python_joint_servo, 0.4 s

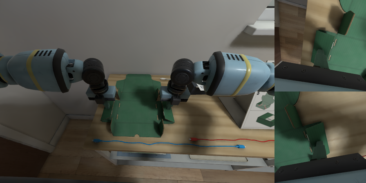R joints 128 34 -103 106 92 -80 72, 496 -141 47, 0 -1 -100, -1 -100 1, 0. L joints 133 37 -108 109 93 -76 70, 491 163 45, 0 0 -100, 0 -100 0, 0. Torso joints 316. Base. Camera 221 3 455, 67 3 -74, 4 -100 0
right.servo_j([2.240, 0.595, -1.790, 1.845, 1.599, -1.401, 1.250])
right.gripper.move(0.000)
left.servo_j([2.314, 0.654, -1.889, 1.895, 1.625, -1.324, 1.218])
left.gripper.move(0.000)
torso.move(0.316)
base.move(0.000, 0.000, 0.000)

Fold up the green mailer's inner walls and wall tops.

right.servo_j([2.238, 0.606, -1.781, 1.854, 1.598, -1.406, 1.249])
left.servo_j([2.313, 0.668, -1.879, 1.904, 1.624, -1.331, 1.214])
